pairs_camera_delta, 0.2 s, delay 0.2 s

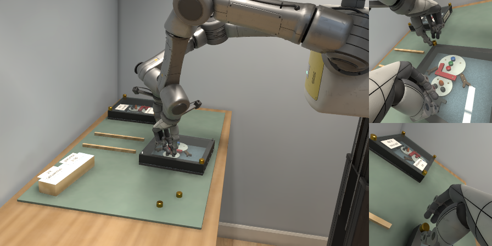R -96 8 1545, -6 94 34, 24 -32 92, 25, tips 15 30 134, 26 71 135, 7 71 135, -11 43 71. L -44 94 1355, 19 92 35, 61 17 -77, 5, tips 17 -40 135, 26 -61 135, 7 -61 136, -11 -43 71. Base. Camera 635, 6 -93 -35

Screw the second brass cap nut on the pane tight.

R: position x=+1 y=+1 z=+2 rotation rx=+3.4 ry=-49.1 rz=-18.5 grip=+1 index index_x=+0 index_y=+0 index_z=+0 ring ring_x=+0 ring_y=+0 ring_z=-1 | L: position x=+0 y=+6 z=+2 rotation rx=-0.1 ry=+0.2 rz=-0.4 grip=+11 thumb thumb_x=+0 thumb_y=+0 thumb_z=+0 index index_x=+0 index_y=-1 index_z=+0 middle middle_x=+2 middle_y=-21 middle_z=+8 ring ring_x=+0 ring_y=+0 ring_z=+0 | base forward=+0 left=+0 turn_left=+0.0
